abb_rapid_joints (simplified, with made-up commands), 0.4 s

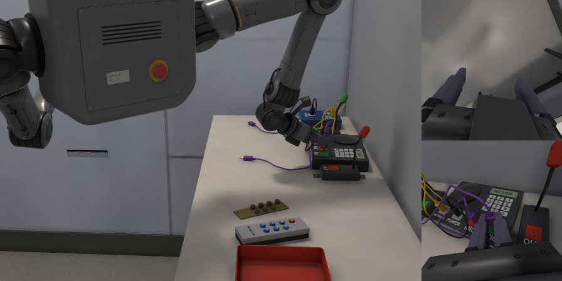R joints 51 118 -135 130 2 -82 -12, -41 -648 866, -22 -84 -49, -97 25 0, 15. L joints 36 -16 -33 75 17 -114 20, 532 -55 900, 0 0 -100, 0 -100 0, 94. Torso joints 396. Base. Camera -1034 486 1416, 76 -55 -35, -59 -81 -1
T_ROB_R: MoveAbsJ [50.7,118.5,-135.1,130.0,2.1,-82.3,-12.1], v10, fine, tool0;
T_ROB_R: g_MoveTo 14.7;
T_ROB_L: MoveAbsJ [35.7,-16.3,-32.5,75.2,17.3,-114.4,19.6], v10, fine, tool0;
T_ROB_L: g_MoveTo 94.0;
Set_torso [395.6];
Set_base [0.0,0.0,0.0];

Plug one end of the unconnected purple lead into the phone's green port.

T_ROB_R: g_MoveTo 7.8;
Set_base [0.0,0.1,0.0];
